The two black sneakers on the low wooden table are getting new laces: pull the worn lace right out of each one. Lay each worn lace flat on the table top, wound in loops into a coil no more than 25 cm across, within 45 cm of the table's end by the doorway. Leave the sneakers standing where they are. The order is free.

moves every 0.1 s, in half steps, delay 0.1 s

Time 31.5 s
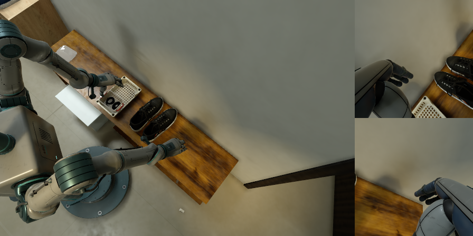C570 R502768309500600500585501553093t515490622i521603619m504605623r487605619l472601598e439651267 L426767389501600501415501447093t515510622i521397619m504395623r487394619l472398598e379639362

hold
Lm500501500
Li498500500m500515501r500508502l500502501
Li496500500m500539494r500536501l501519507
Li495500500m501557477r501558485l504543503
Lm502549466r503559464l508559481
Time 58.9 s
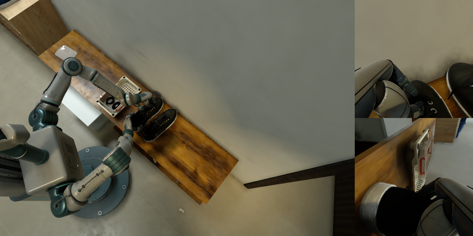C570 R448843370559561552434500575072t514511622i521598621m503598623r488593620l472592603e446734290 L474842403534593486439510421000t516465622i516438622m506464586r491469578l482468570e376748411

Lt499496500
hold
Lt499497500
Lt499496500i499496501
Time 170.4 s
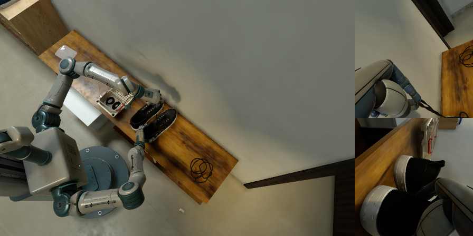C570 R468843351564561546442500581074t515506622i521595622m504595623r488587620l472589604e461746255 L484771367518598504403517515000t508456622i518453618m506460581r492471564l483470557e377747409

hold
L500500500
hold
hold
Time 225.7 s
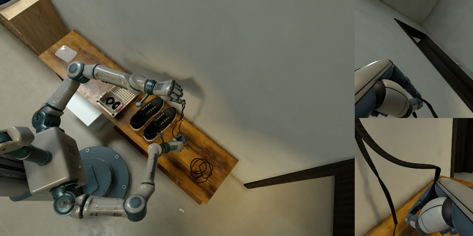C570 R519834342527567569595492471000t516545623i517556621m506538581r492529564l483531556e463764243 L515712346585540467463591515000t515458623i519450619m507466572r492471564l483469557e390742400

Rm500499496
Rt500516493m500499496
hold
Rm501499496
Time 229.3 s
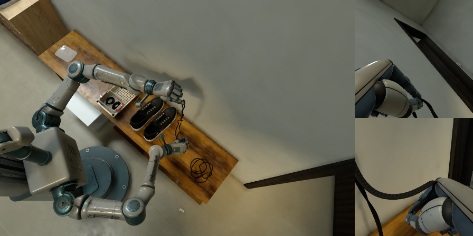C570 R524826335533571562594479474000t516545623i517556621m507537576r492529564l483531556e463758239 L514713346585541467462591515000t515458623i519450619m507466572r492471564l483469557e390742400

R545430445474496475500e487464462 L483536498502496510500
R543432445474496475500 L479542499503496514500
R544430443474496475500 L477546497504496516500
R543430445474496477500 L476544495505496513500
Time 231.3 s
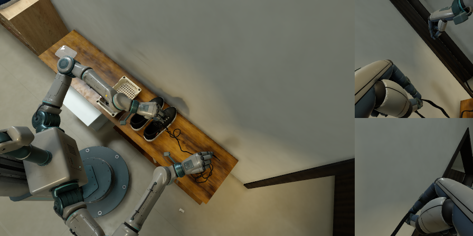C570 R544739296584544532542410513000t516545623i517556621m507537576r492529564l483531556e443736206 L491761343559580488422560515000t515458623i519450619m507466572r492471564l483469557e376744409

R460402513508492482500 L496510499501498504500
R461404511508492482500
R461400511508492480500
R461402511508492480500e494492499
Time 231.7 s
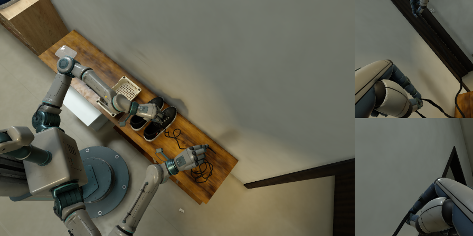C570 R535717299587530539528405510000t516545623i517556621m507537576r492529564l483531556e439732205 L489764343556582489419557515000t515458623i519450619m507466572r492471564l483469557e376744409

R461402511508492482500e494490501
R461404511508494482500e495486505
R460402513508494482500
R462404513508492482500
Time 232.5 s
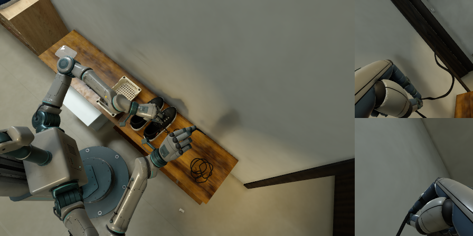C570 R519674305586501551501400501000t516545623i517556621m507537576r492529564l483531556e437725208 L489764343556582490419557515000t515458623i519450619m507466572r492471564l483469557e376744409

R492482502
R498494500
hold
hold
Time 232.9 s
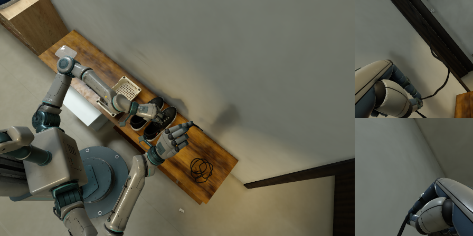C570 R516668305586497551497400499000t516545623i517556621m507537576r492529564l483531556e437723209 L489764343556582490419557515000t515458623i519450619m507466572r492471564l483469557e376744409

R500500500500498500500
hold
hold
hold
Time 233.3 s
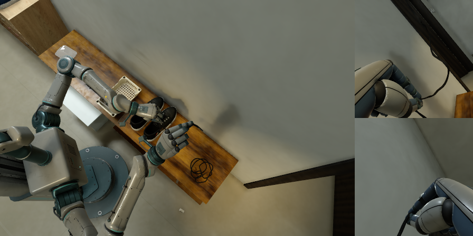C570 R516668305585497552497400499000t516545623i517556621m507537576r492529564l483531556e437724209 L489764343556582489419557515000t515458623i519450619m507466572r492471564l483469557e376744409

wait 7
Li501516493
Lt502486493i500509496m500501501r499500502l501500503
Lt501503498i498494502m500500507r499500503l500500505
Lt501515499i497481504m500498513r499499510l500500510
Lt501517499i497479503r500499506l499499511
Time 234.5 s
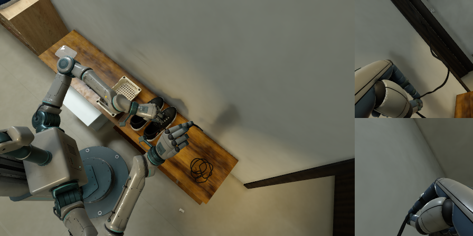C570 R517668305585497552497400499000t516545623i517556621m507537576r492529564l483531556e437724209 L489764343556582490419557515000t514459623i517449620m507467573r492471567l483469559e376744409

Lt500513500i498487502m499497508
Lt500505500m499499504r500499503l500498505
hold
Lm500500501r499499503
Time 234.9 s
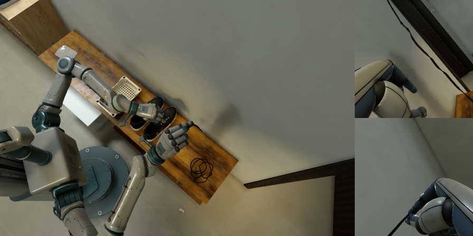C570 R516668305585497552497400499000t516545623i517556621m507537576r492529564l483531556e437724209 L489764343556582490419557515013t515475622i515430623m506464586r492469576l482468569e376744409

hold
Lr500500501
L498500502
hold
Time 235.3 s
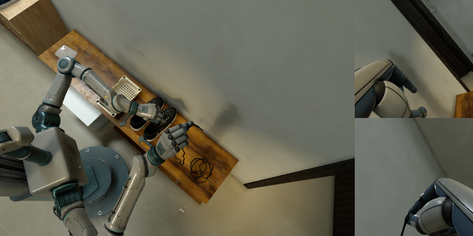C570 R516668305585497552497400499000t516545623i517556621m507537576r492529564l483531556e437724209 L489764343556582490419557515013t515475622i515430623m506464587r491469578l482467570e376744409

L498500502
L495502503
L481506515500496500500
L467512528500492502500
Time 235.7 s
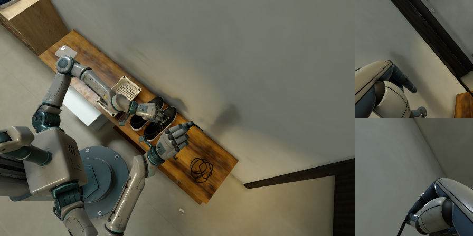C570 R517668305585497552497400499000t516545623i517556621m507537576r492529564l483531556e437724209 L488764344556582490419557514013t515475622i515430623m506464587r492469578l482467570e375744409

L450518542501488504500
L436526553499484504500
L429528559499484506500
L428530562501484506500
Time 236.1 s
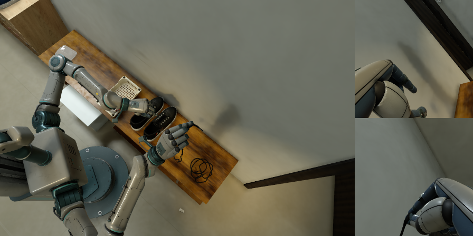C570 R516668305585497552497400499000t516545623i517556621m507537576r492529564l483531556e437724209 L476768354555583495417555506013t515475622i515430623m506464587r492469578l482467570e364747413

L427530560501482506500
L429530559499482506500
L433528558499484506500
L438526553501486506500
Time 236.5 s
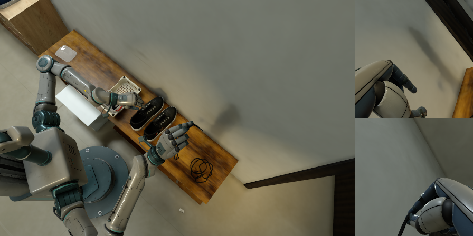C570 R516668305585497552497400499000t516545623i517556621m507537576r492529564l483531556e437724209 L461775368553585502415553495013t515475622i515430623m506464587r492469578l482467570e345754416

L454518539501490506500
L471512525501492504500
L486508511
L497502503
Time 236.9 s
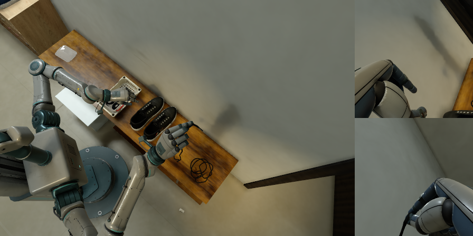C570 R516668305585497552497400499000t516545623i517556621m507537576r492529564l483531556e437724209 L452778375550586506414550490013t515475622i515430623m506464587r492469578l482467570e332760414

hold
hold
hold
hold
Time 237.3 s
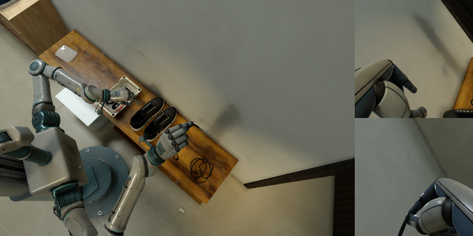C570 R517668305585497552497400499000t516545623i517556621m507537576r492529564l483531556e437724209 L452778376550587506414550489013t515475622i515430623m506464587r492469578l482467570e331760414

L500500502
hold
hold
hold
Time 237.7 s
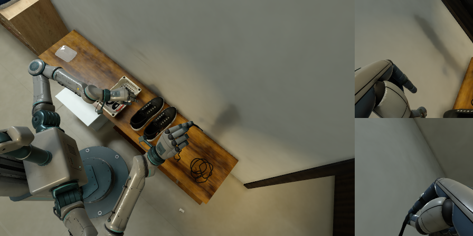C570 R516668305585497552497400499000t516545623i517556621m507537576r492529564l483531556e437724209 L452778376550587506414550489013t515475622i515430623m506464587r492469578l482467570e331760414

hold
hold
hold
hold
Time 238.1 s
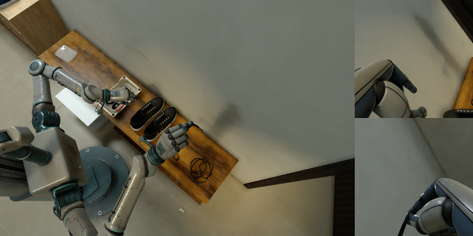C570 R516668305585497552497400499000t516545623i517556621m507537576r492529564l483531556e437724209 L452778376550587506414550489013t515475622i515430623m506464587r492469578l482467570e331760414

hold
L500498500
R500496500 L500494500
R500488500e502490500 L500488500e500490500
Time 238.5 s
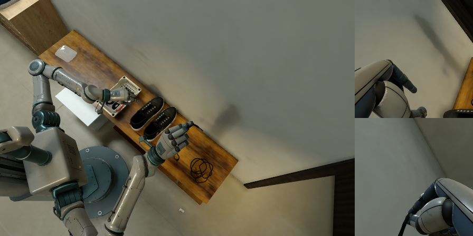C570 R516668305585497552497400499000t516545623i517556621m507537576r492529564l483531556e437724209 L452778376550587506414550489013t515475622i515430623m506464587r492469578l482467570e331760414

R500480500e502482500 L500482500e500480500
R500476500e502476500 L500476500e500472500
R500472500e502470500 L500468500e500468500
R500464500e500462500 L500462500e500462500
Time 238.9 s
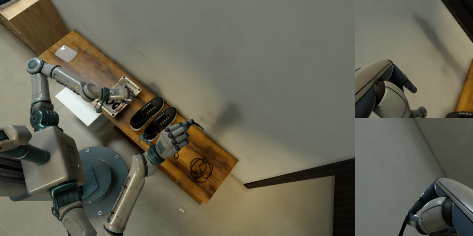C570 R517663305585497552497400499000t516545623i517556621m507537576r492529564l483531556e437720209 L452773376550587506414550489013t515475622i515430623m506464587r492469578l482467570e331756414

R498458500e500458500 L500458500e500460500
R500452500e498456502 L500454500e500458500
R500450500e499454504 L500452500e500458500
R500454500e498458502 L500452500e500460500
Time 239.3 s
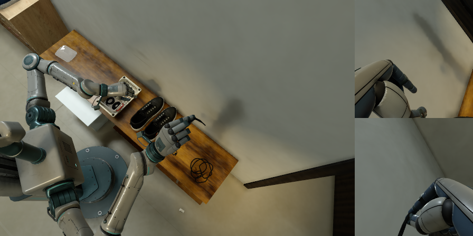C570 R517653305585497552497400499000t516545623i517556621m507537576r492529564l483531556e437711209 L452764376550587506414550489013t515475622i515430623m506464587r492469578l482467570e331748414

R500458500e500460500 L500460500e500462500
R500462500e500460500 L500460500e500460500
R500462498e500462498 L500462500e500460500
R500462498e500462500 L500462500e500462500
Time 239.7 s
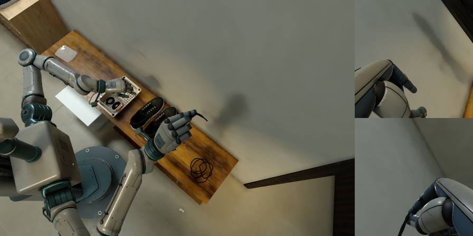C570 R516644305585497552497400499000t516545623i517556621m507537576r492529564l483531556e437702210 L452754376550587506414550489013t515475622i515430623m506464587r492469578l482467570e331739414

R500460500e500460500 L500462500e500462500
R500462502e502460500 L500462500e498460500
R500458500e500458500 L500456500e500456500
R500458498e500458500 L500458500e500458500
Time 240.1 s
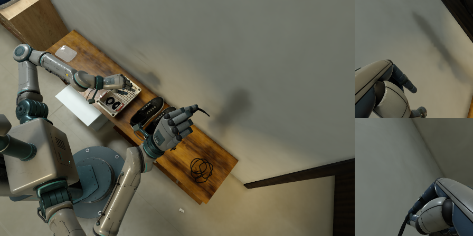C570 R516636305585497552497400499000t516545623i517556621m507537576r492529564l483531556e437693210 L452747376550587506414550489013t515475622i515430623m506464587r492469578l482467570e331730414

R500460500e500460500 L500460500e500460500
R500462500e500460500 L500462500e498460500
R500460502e500460502 L500458500e500460500
R500462500e500462500 L500462500e500462500
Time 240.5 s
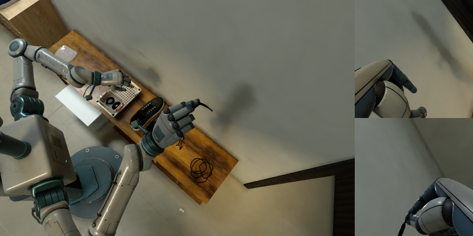C570 R516627305585497552497400499000t516545623i517556621m507537576r492529564l483531556e437684210 L452738376550587506414550489013t515475622i515430623m506464587r492469578l482467570e331721414

R500462500e500462500 L500464500e500462500
R500462500e500462500 L500464500e500462500
R500460500e500460500 L500460500e500462500
R500462500e500462500 L500460500e500462500
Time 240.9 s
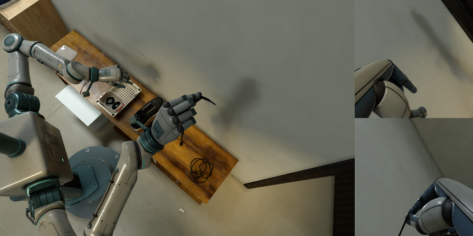C570 R516618305585497552497400499000t516545623i517556621m507537576r492529564l483531556e437676210 L452728376550587506414550489013t515475622i515430623m506464587r492469578l482467570e331712414

R500462500e500462500 L500462500e500462500
R500462500e500462500 L500460500e500462500
R500460500e500460500 L500462500e500460500
R500462500e500460500 L500462500e498460500
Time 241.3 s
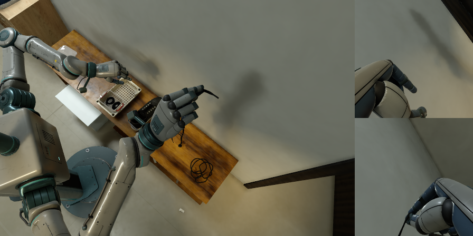C570 R516609305585497552497400499000t516545623i517556621m507537576r492529564l483531556e437667210 L452719376550587506414550489013t515475622i515430623m506464587r492469578l482467570e331704414

R500462500e500462500 L500462500e498460500
R500464500e500464500 L500464500e500464500
R500464500e500464500 L500464500e500464500
R500462500e500462500 L500464500e500462500
